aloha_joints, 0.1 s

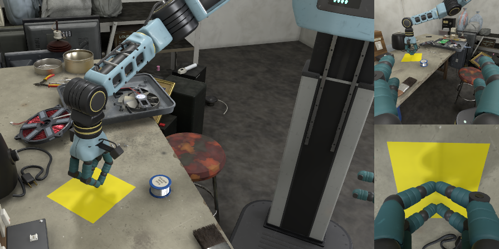R joints 37 43 -36 47 55 -73 -1, 499 -481 758, 1 -1 -100, 99 -13 1, 0, tips 19 -7 128, 19 5 127, -19 5 127, -19 -6 127. L joints 29 33 -37 72 129 -86 -7, 443 81 960, -25 -97 -7, -97 25 0, 112, tips 19 66 131, 19 -66 131, -19 -66 131, -19 66 131. Torso joints 747. Camera 1060 -35 1353, -79 -31 -53, -39 92 6
[0.504, 0.573, -0.641, 1.259, 2.250, -1.494, -0.127, 1.00, 0.019, 0.066, 0.131, 0.019, -0.066, 0.131, -0.019, -0.066, 0.131, -0.019, 0.066, 0.131, 0.639, 0.753, -0.624, 0.828, 0.964, -1.282, -0.019, 0.00, 0.019, -0.007, 0.128, 0.019, 0.005, 0.127, -0.019, 0.005, 0.127, -0.019, -0.006, 0.127, 0.747]

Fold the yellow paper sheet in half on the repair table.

[0.503, 0.573, -0.641, 1.260, 2.250, -1.494, -0.127, 1.00, 0.019, 0.066, 0.131, 0.019, -0.066, 0.131, -0.019, -0.066, 0.131, -0.019, 0.066, 0.131, 0.627, 0.794, -0.611, 0.910, 0.976, -1.330, 0.011, 0.00, 0.019, -0.003, 0.127, 0.019, -0.001, 0.125, -0.019, -0.001, 0.125, -0.019, 0.000, 0.125, 0.747]
